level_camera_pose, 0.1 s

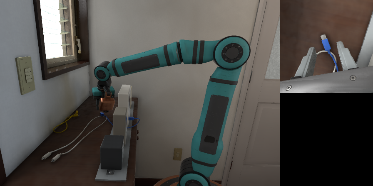R -197 336 884, -13 95 28, 90 0 43, 43. Camera 390, 1 27 96, 100 -4 0
R451584471487595528590500543043

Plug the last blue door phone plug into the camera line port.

R451586471487595528590500543030
